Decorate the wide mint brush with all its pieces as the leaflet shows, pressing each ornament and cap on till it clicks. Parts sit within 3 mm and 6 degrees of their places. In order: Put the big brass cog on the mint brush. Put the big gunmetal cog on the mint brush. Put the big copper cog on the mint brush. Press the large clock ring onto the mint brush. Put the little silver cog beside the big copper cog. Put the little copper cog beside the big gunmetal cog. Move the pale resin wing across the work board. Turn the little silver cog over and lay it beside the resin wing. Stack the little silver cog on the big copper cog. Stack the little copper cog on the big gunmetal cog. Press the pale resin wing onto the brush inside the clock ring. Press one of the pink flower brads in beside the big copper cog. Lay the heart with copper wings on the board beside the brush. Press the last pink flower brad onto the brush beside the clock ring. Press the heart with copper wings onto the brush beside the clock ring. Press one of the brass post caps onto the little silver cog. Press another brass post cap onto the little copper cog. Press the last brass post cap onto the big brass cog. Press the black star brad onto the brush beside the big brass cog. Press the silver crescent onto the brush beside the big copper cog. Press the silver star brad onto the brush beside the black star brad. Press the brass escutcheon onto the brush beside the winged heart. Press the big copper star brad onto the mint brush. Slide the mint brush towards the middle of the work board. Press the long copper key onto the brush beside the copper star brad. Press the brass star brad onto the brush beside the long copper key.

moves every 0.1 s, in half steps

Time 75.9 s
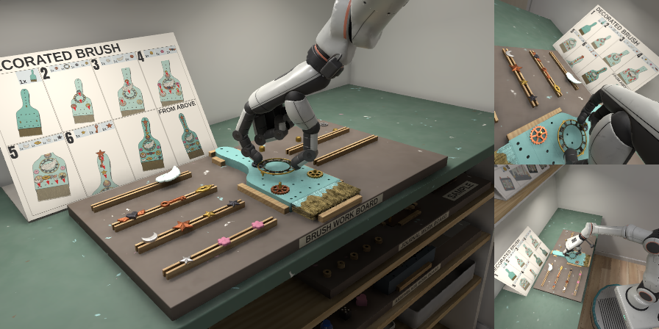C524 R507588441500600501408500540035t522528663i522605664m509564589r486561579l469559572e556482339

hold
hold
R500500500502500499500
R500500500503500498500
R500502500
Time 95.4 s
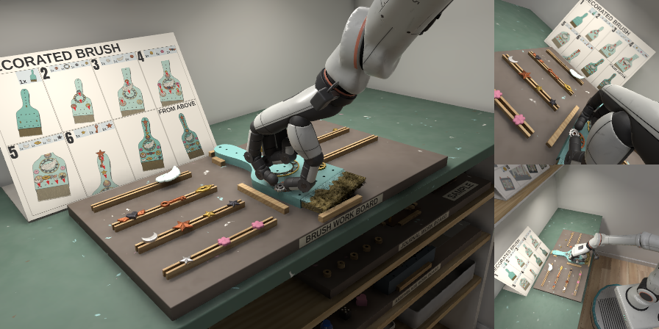C524 R509592425497600502422497562004t525548655i525583657m509564589r485561579l468559572e559477320

R500496500
R502494499
R502498499
R500504500
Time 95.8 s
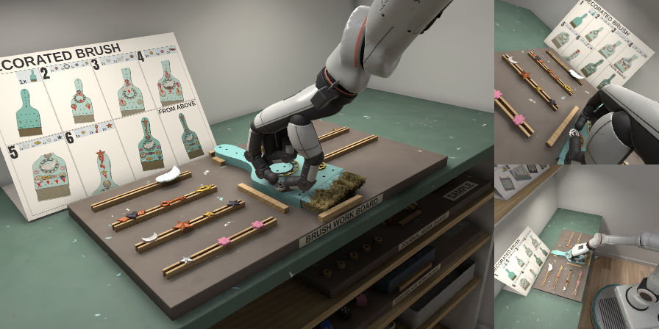C524 R509592425497600502422497562004t525548655i525583657m509564589r485561579l468559572e559477320

R500506500
R499506498
hold
R502508499
hold
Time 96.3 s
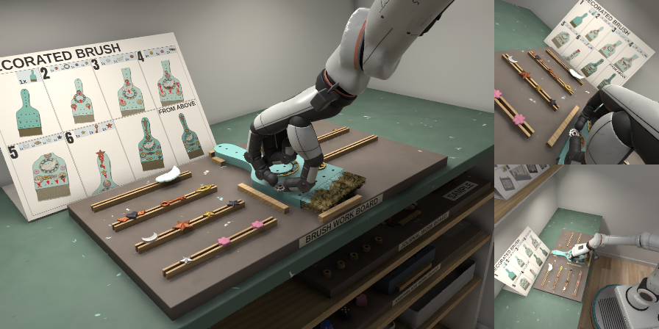C524 R509593425497600502422496562005t525548654i525583656m509564589r485561579l468559572e559477321

hold
R499506498
hold
R502504499
hold
R502502499
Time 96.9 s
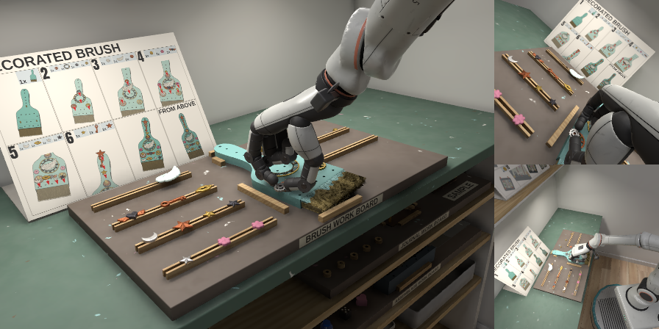C524 R509593425497600502422496562005t525548654i525583656m509564589r485561579l468559572e559477321

hold
R502500499
R501498497
R498500497
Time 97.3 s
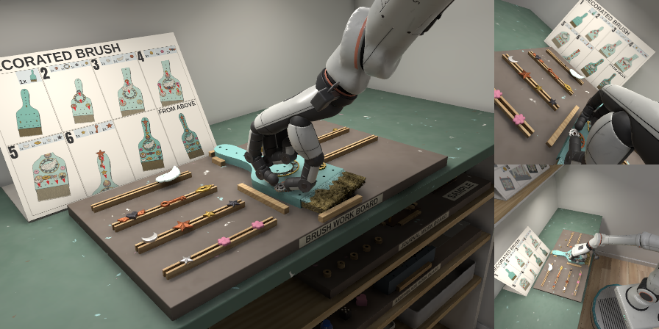C524 R509592425497600502422497562005t525548655i525583656m509564589r485561579l468559572e559477320

R499502498
R500504500
hold
R500504500
hold
R499502503
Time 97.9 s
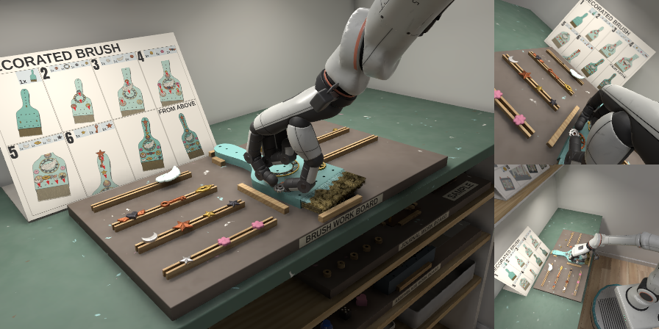C524 R508593425497600502422496562005t525548655i525583656m509564589r485561579l468559572e559477320

R501500504
hold
R503498501
R503500501
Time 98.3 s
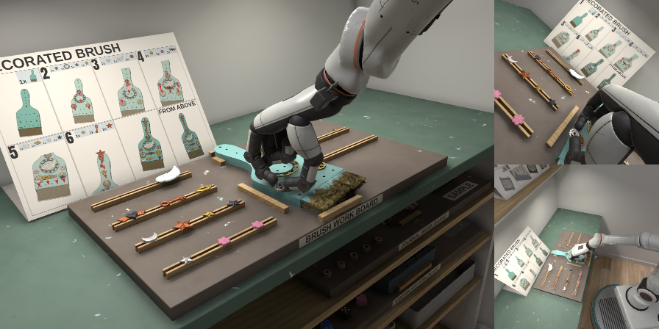C524 R509592425497600502422497562005t525548655i525583656m509564589r485561579l468559572e558477321

R501502502
R501504502
hold
R500504500
R502502499
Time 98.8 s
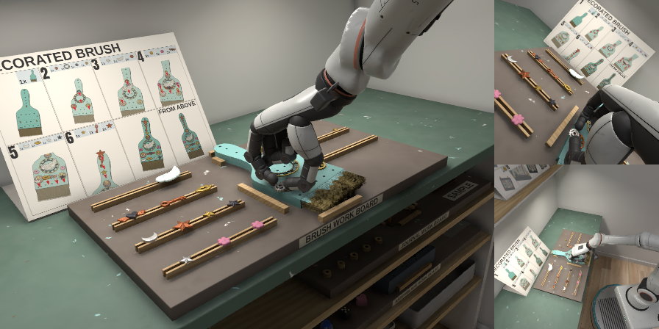C524 R509593425497600502422496562005t525548655i525583656m509564589r485561579l468559572e558477321

R503500501
R503502501
R502504499
hold
R502506499
hold
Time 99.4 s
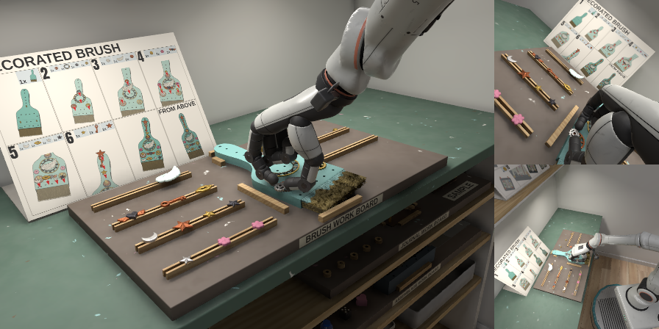C524 R509593425497600502422496562005t525548654i525583656m509564589r485561579l468559572e559477321

R502504496
R504502495
R504502495
R501500494
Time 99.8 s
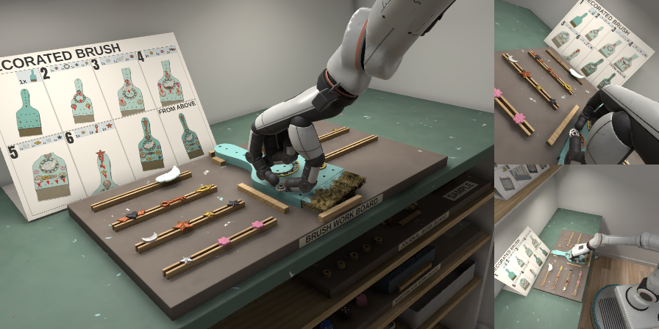C524 R509593425497600502422496562005t525548654i525583656m509564589r485561579l468559572e559477320

R499500496
hold
R494496499
R496498501
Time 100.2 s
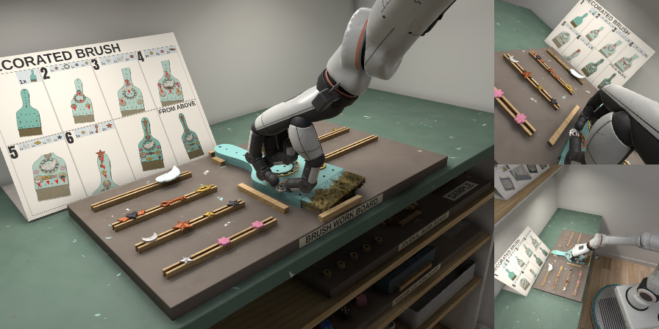C524 R509592424497600502422497562005t525548655i525583656m509564589r485561579l468559572e559477320

R498502501
R500506500
R500506500
R502506499
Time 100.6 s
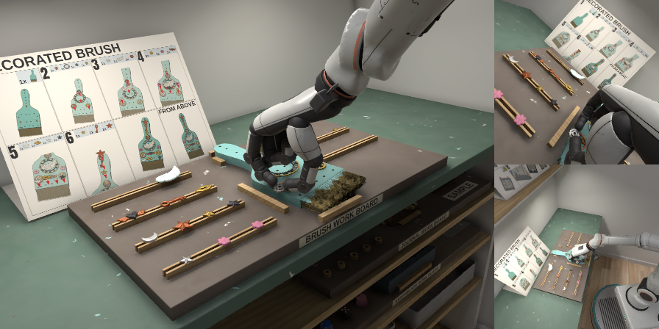C524 R508593424497600502422497562005t525548654i525583656m509564589r485561579l468559572e559477320

R502508499
hold
R502506499
hold
R502504499
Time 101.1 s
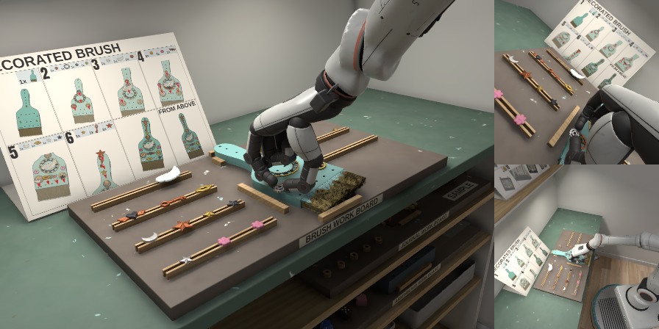C524 R508593424497600502422496562005t525548654i525584656m509564589r485561579l468559572e559477320

R500504500499500498500
R500500500500500500500
hold
hold
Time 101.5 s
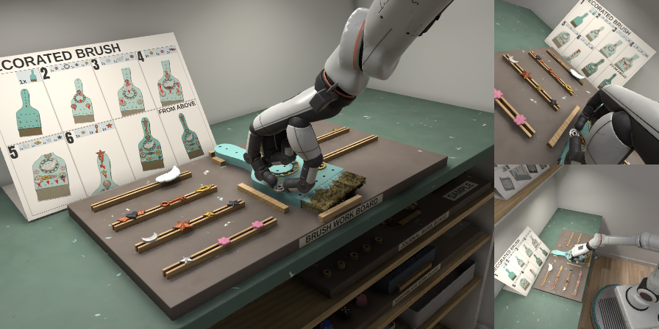C524 R508593424497600502422497562005t525548655i525583656m509564589r485561579l468559572e559477320

hold
hold
Rt500510496i502490496
Rt500505498i501496498
Rt500499500i500500499
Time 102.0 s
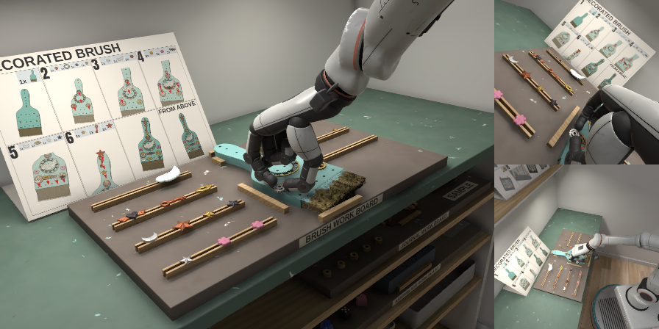C524 R508593424497600502422497562005t524548654i526583657m509564589r485561579l468559572e559477320

Ri499501500
Rt500498500i499502500
Ri500502500
hold
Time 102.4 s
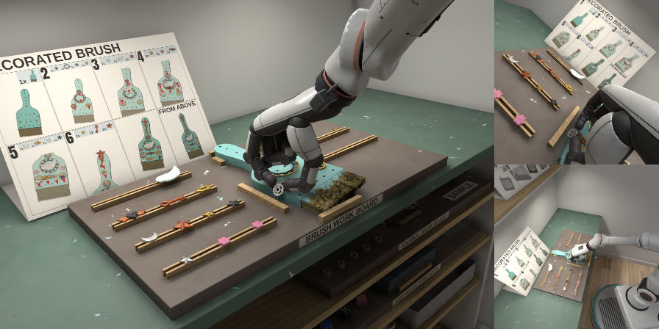C524 R508593425497600502422497562006t525547654i525586656m509564589r485561579l468559572e559477320

R502492499t500498501
R502480499t500497501
R503476512500490500500i500502500m500499503r500499502l500499502
R509484530500476500500t500499500m500498509r500498506l501497504
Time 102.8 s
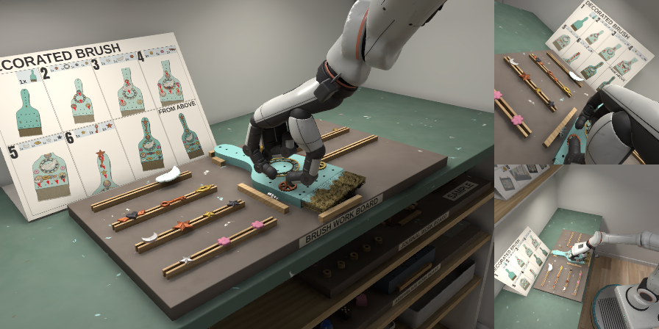C524 R509589426497600502418496558009t525545655i525587656m509564590r485560580l468559573e559477320

R514492553500468500500t500501500m500497510r501495507l501497508
R518494570498466501500m500498510r501498508l500499505
R521498577498466501500m500500508r500500505l501500503
R521500577500466500500m500500503r500500506l501500502
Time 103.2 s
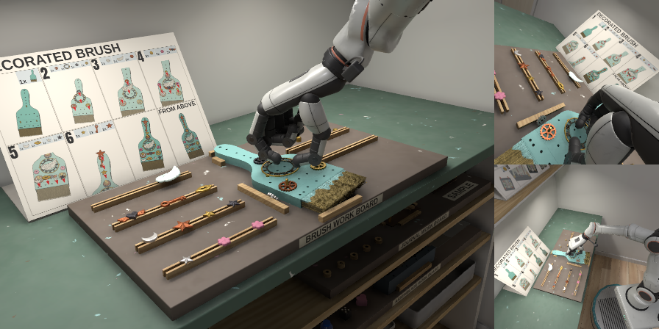C524 R513589441497600501406497535008t525546655i525588656m509561603r486558589l469557580e558482338

R521502577500466500500m500501503r500500503l501500502
R521502580501466502500r500500503l500500502
R521506577501468502500r500500502l500500502
R521508577500466500500l500500502
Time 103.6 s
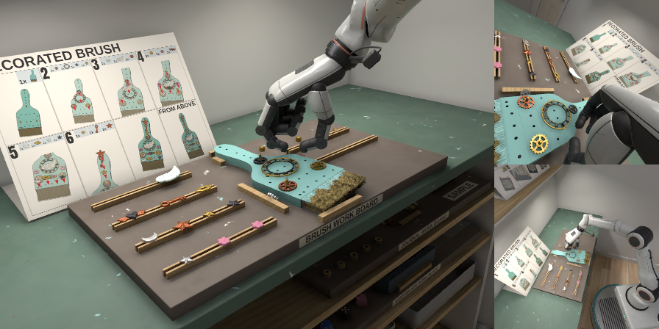C524 R518589458496600500400496509008t525546655i525588656m509562605r486557593l469556582e559494359

R520510569500466500500m500500501
R516510559500468500500l501499501
R510510539500474500500l501499501
R506512523500482500500l501499501
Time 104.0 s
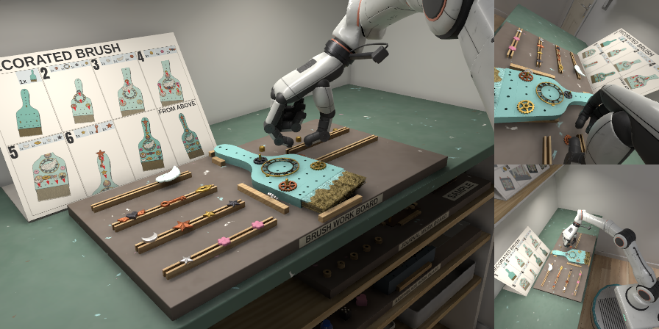C524 R521592470496600499401496487008t525546655i525588656m509562605r486557594l470556584e559511377

R502508511502490499500
R501502502502496499500
hold
hold
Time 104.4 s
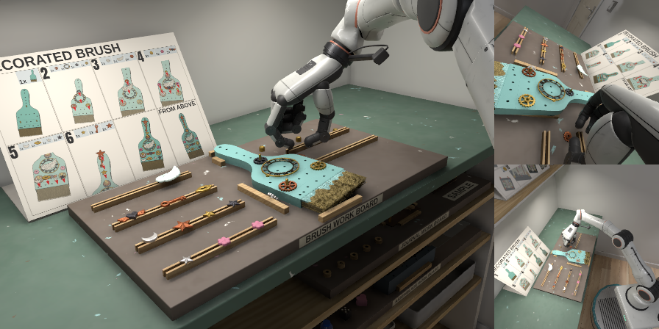C524 R521593471496600500401496483008t525546655i525588656m509562605r486557594l470555584e559515380

R502506496
R503514493
R502516492
R502514492
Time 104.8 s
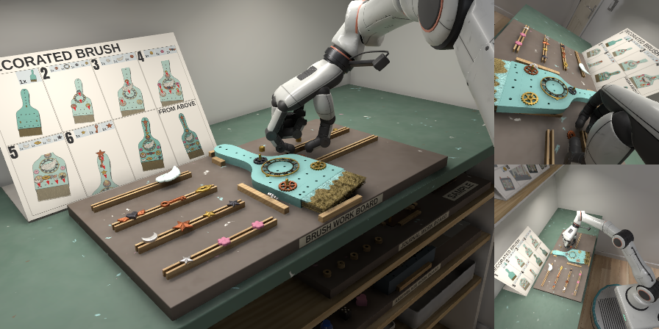C524 R521596470497600500401496484008t525546655i525588656m509562605r486557594l470555584e559514379

R503512493
R501508497
R501504497
R501504497
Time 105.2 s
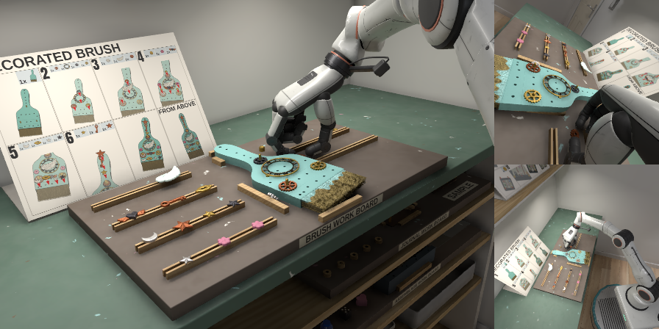C524 R521598469497600499401496484008t525546655i525588656m509562605r486557594l470555584e559514379

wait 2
Rt500502500i500498500
Rt500505500i500495500
hold
Ri500495500
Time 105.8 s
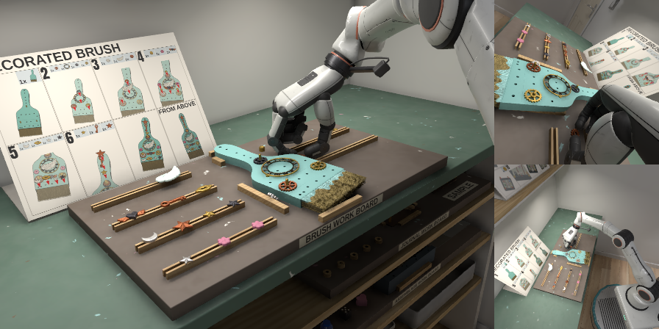C524 R521598469497600500401497484002t525550655i525584657m509562605r486557594l470555584e559514379

Rt500498500i500499500
Rt500502498i501497498m500500499r500500499l500500499
Rm500500496r500500497l500501497
Rt500504499i500496499r500500496
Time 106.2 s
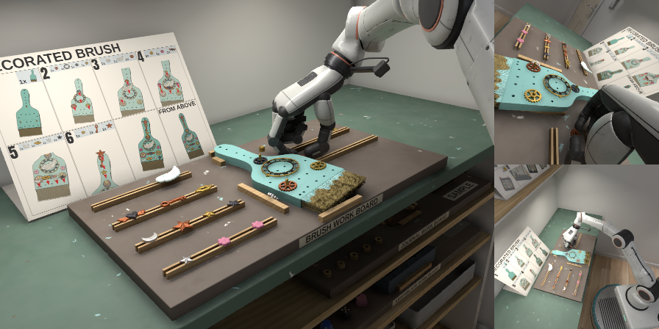C524 R521598469497600500401497484002t525549654i526583656m509562604r486557593l470556583e559514379

Rt500504499i500496499m500500495r500500496l501501497
Rt501505498i501495498m500500496r500501496l500501497
Rt501506498i501494498m500500496r500501496l500501497
R499498498t501507497i501494497m500500496l500501497
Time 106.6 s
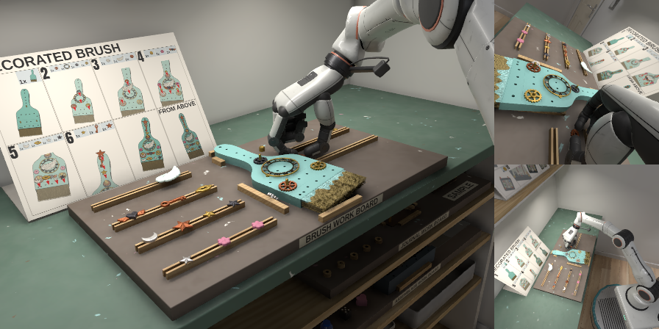C524 R521598469496600500401496484002t524549655i526583656m509562598r486558587l470557579e559514379

R499490498i501493497m500501496r499501497l500500497
R498478497500502500500t501508497m500501496r499501497l500500497
R490466490501514502500t501507497i501494497m500501496r499501496l500501497
R479462480501526502500t501506498i501495498m500501496r500501496l501501497
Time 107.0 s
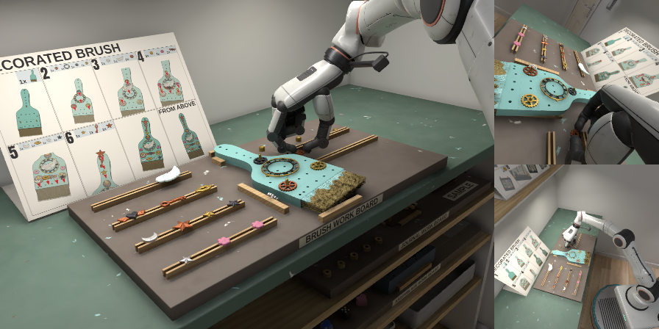C524 R520595469496600500401496488003t524549655i525583657m509563593r486559584l469558575e559511377

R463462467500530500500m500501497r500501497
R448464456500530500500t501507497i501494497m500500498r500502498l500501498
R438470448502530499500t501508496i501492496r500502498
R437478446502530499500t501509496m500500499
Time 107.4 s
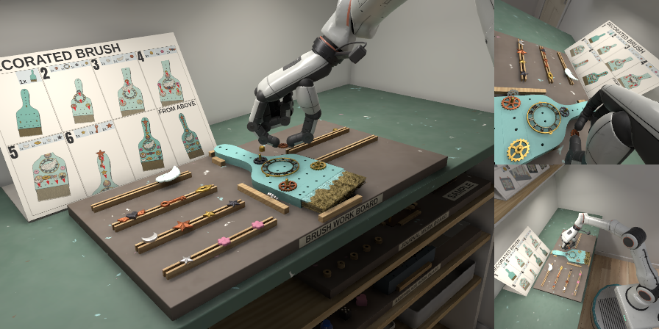C524 R510588461497600500401497511003t524549655i525583657m509564590r486561580l469559573e556497363

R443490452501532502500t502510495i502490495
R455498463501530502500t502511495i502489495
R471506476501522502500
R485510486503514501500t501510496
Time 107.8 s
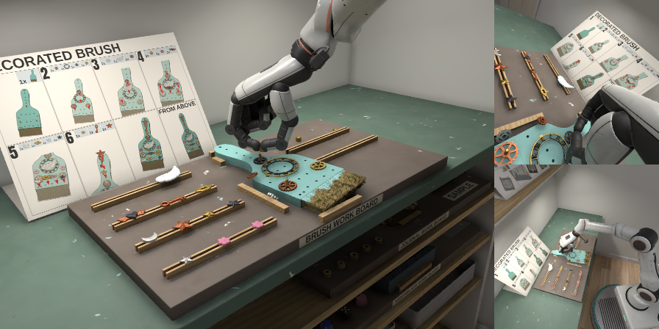C524 R500587453496600501405496532000t526557651i527575653m509564589r486561580l469559572e553489352

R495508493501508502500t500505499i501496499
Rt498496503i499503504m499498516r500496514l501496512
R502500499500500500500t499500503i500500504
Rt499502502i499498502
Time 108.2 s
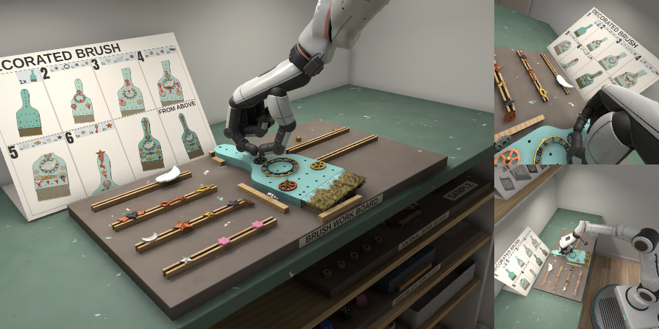C524 R499589452496600501407496535000t525556654i527577657m509561602r486557591l469555582e553488350

Ri500497500l501500503
Rt500502499i500496498
R500492493500508500500t500500499i500498498
R499478484500520500500t500495500i500503499
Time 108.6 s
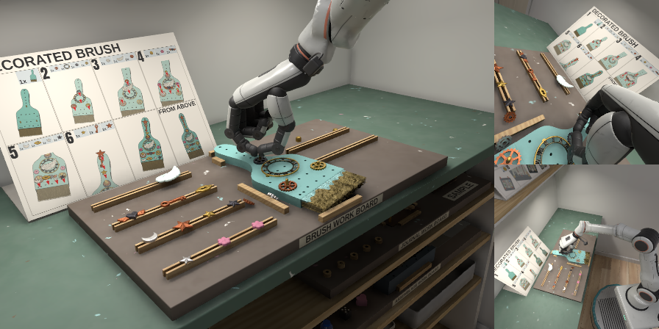C524 R499588452496600501407496537000t524558654i526575657m509561605r486557594l470555584e553488349

R496472462500528500500t500490501i499510499
R491480434502530499500t500489502i499511500
R488496411502530499500t500493500
R486510401502530499500
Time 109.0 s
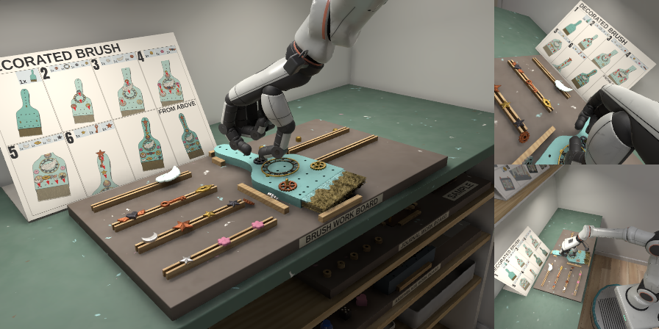C524 R498585439496600502418496557006t524547655i526586656m509562605r486557594l470555584e555480332

R489522409502530499500t500499499
R490526425500530500500i500501500
R493526447499526498500
R495522467499518498500
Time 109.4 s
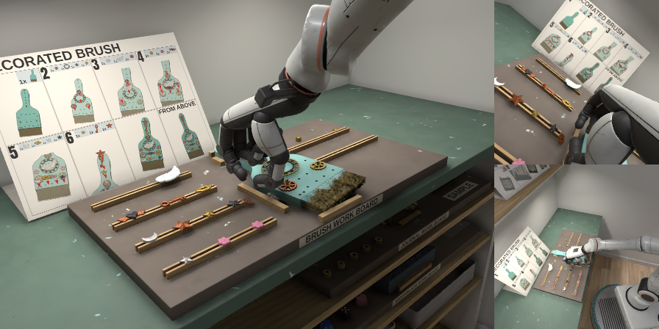C524 R495590423497600503433496574008t524546654i526587657m509562605r486557594l470555584e557477317

R499516484499510498500i499500500
hold
hold
R500498500500500500500
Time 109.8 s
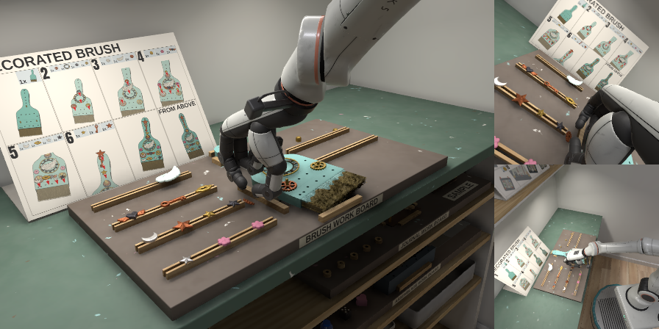C524 R495592421498600503437496577008t524546654i525588657m509562605r486557594l470555584e557476316

hold
hold
R498508497
R497516495
R495520496
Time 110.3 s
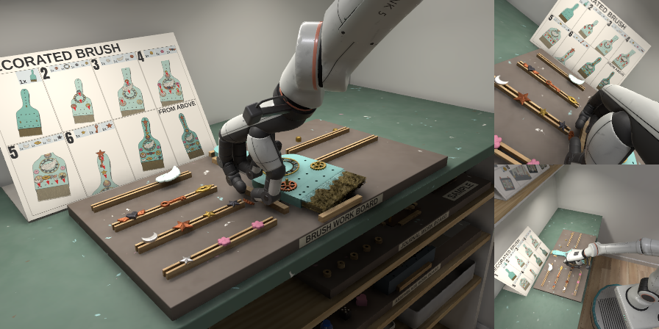C524 R495595421498600503437496577008t524546654i525588657m509562605r486557594l470555584e557477317

R495516496
R498514497
R499510498
R500508500
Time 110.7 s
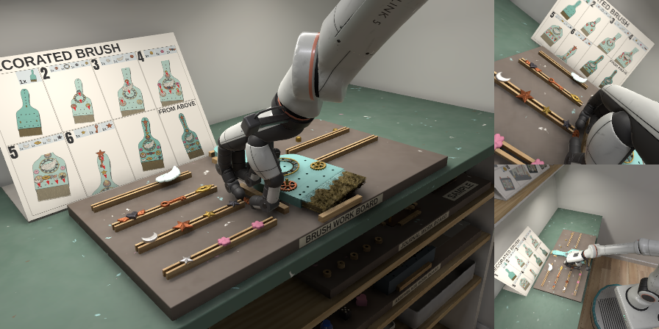C524 R494598421498600503437496577008t524546654i525588657m509562605r486557594l470555584e556477319

R500506500
Ri501500500
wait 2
Ri499500500
R501498497t500503500i499497500
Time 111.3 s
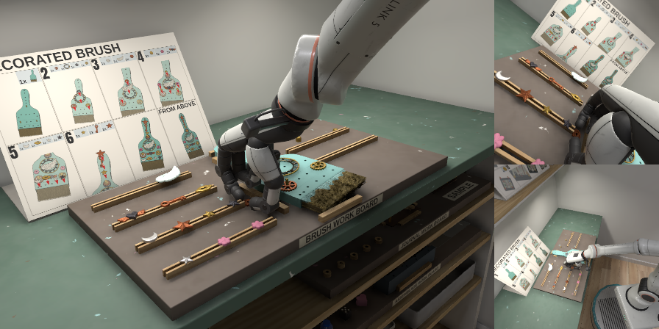C524 R494598421498600503437496577007t524546654i526587656m509562605r486557594l470555584e556477319

Rt500505500i500495500
hold
Rt500503500i500495500
Rt500500499i500498499
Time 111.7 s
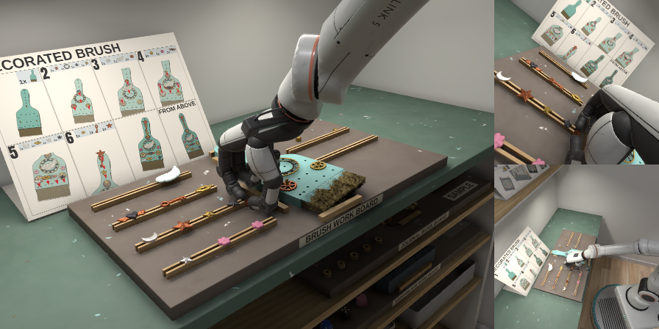C524 R494598420498600503437496577002t524549655i525584657m509562605r486557594l470555584e556477319

Rt501502498i501497498m500500498r500500498l500500498
Rt501503498i501495497m500500496r500500496l500501497
Ri501496499m500500496l500501497
Ri500496499m500500496r500501497l500501497
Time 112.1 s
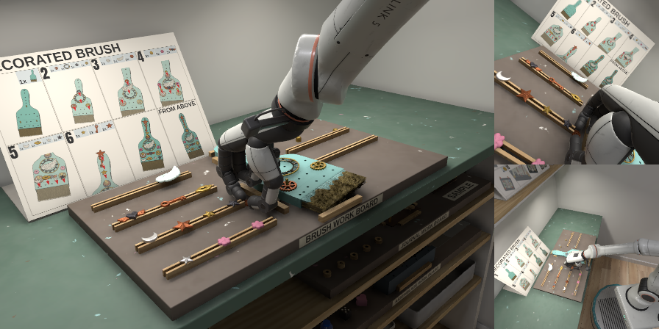C524 R494598421498600503437496577002t525549654i526583657m509562601r486557590l470556581e556477319

Rr500501497
hold
R500498500
R500490500
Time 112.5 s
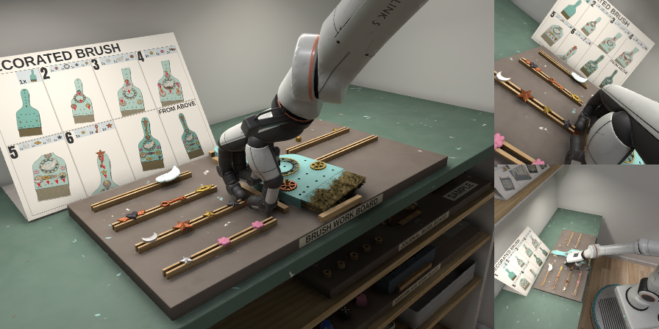C524 R494598421498600503437496577002t525550654i525583657m509562599r486558588l469557580e556477319

R501480502
R505468514t500504499i501495498m500500499l501500499
R507464532t500505499i501495497m500501498r500501498l501500498
R509462556
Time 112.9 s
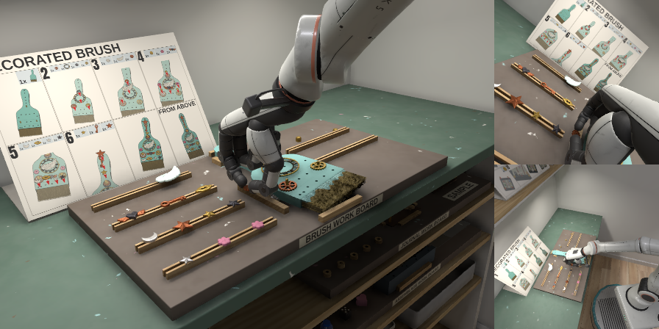C524 R495591425497600503436496577002t525550654i526583657m509562598r486558587l470557578e556477318

R514466578t500506498i501493497m500501497r500501497l500501498
R515474586
R515482586t501507497i502492496m500500497r499501498l500501498
R514490578t501508497i502491495m500500497r499501498
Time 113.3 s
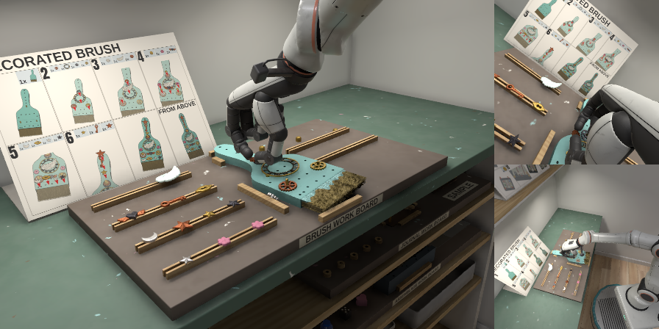C524 R498586444498600502436497577002t524550654i526583657m509563594r486559584l469558576e554479329

R511498563
R507508539t501509496i502490494m500500498r500501497l501501498
R504512519
R502508506t501511496i502488494m500501498r500501497l500501498
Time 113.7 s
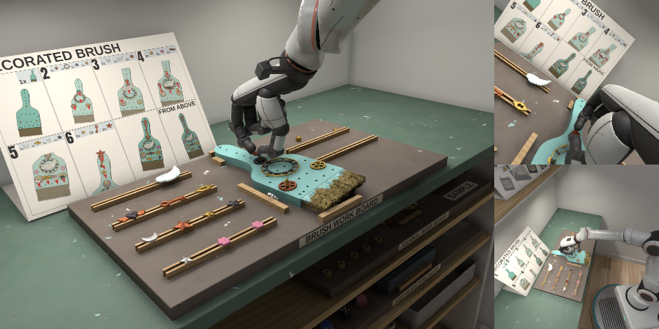C524 R499588452498600502436497577002t525550654i526583657m509563592r486560581l469559574e552482338

hold
R502502499m500501498l500500499
hold
hold
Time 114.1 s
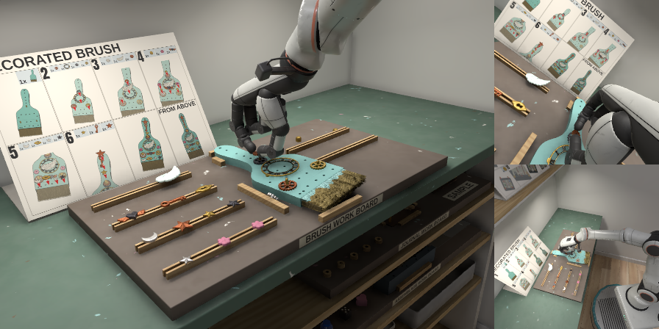C524 R499588452498600503436496577002t525550654i526583658m509564590r486560580l469559573e552482338

R499504498
R499506498
R499508498
R501510497
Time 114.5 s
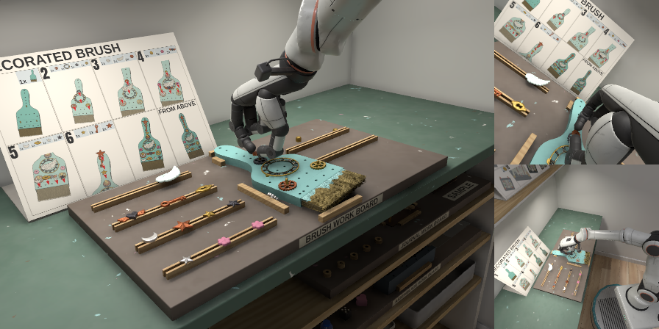C524 R499588452497600503437496577002t525550654i526583658m509564590r486560580l469559573e552482338

R501514497
R500498500
R501498497
R501500497
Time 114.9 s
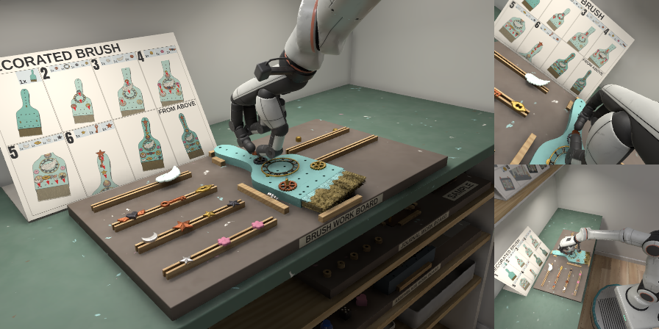C524 R499588452498600503436496577001t525552654i526584658m509564590r486560580l469559573e552482338

Rt500508497i502487492m500500499r500501499l500500499
hold
hold
hold
R501502494
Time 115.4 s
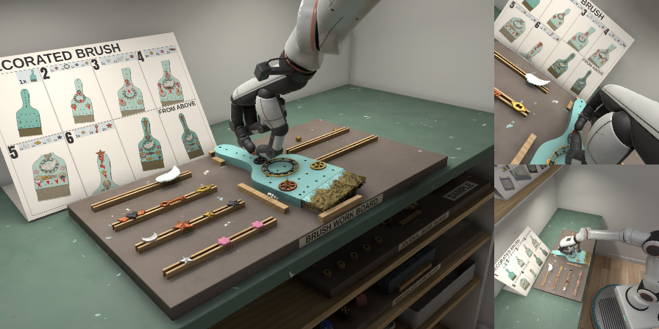C524 R499588452498600503436496577001t525552654i525584658m509564589r486561579l468559572e552482338

hold
R501504494498500501500
hold
hold
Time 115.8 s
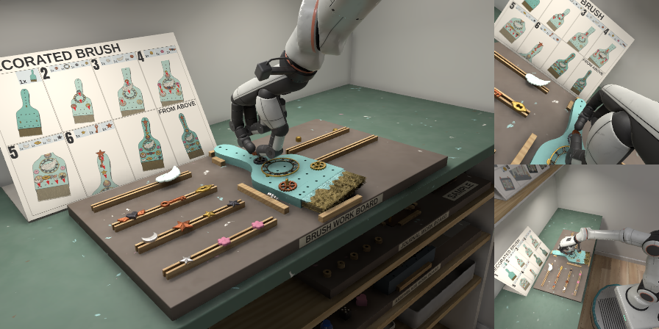C524 R499588452497600503437496577001t524552653i525584658m509564589r486561579l468559572e552482338

hold
hold
R501506494
R501508494
R501510494t500507498i503486491
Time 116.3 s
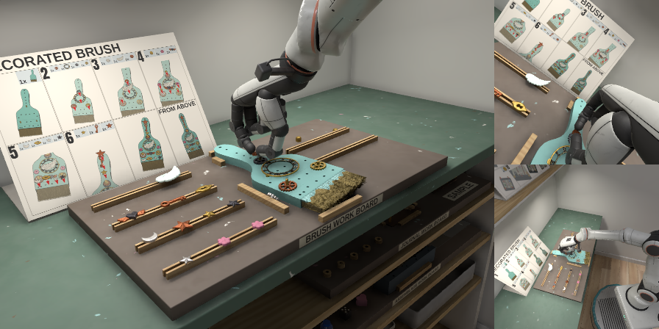C524 R499588452497600503437496577000t525552653i525584658m509564589r486561579l468559572e552482338

R501512494
R501514494
R501510497
R502512499t500505500
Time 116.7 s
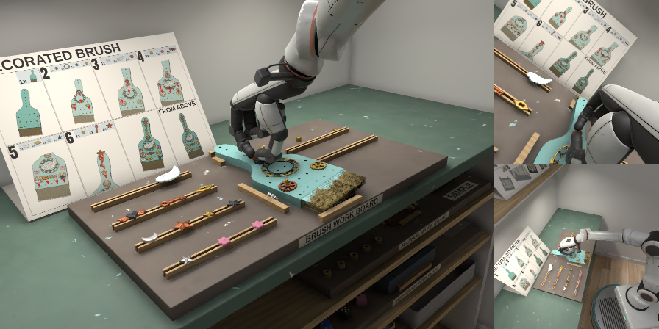C524 R499590452497600502436496577000t525553652i525584658m509564589r486561579l468559572e552483339

R503512498
R502498499
R503498498
hold
